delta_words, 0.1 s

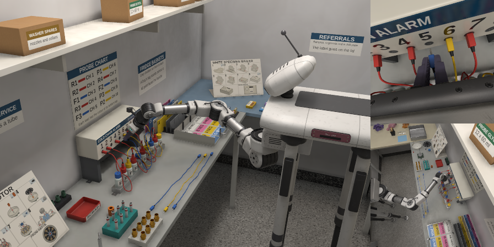R -310 901 1734, -57 79 24, 39 0 92, 11. Base. Camera 1934, 0 43 90, 100 0 0

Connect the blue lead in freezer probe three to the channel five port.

R left 5 away 1 tipaway 1 close 11
